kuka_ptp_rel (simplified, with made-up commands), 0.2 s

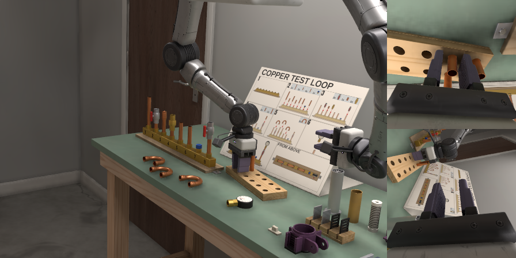R joints -30 52 -34 94 146 -67 -55, 104 -245 233, 0 100 -1, 0 1 100, 27. L joints 4 28 -80 92 9 -65 64, 136 107 43, 0 0 -100, 22 98 0, 29. Torso joints 724. Base. Camera -902 -1077 586, 56 79 -26, 82 -57 5

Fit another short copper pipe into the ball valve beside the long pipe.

L: PTP_REL {A1 0.02, A2 0.04, A3 0.01, A4 -0.12, A5 0.06, A6 0.15, A7 -0.08}
L: GRIP(0.3)
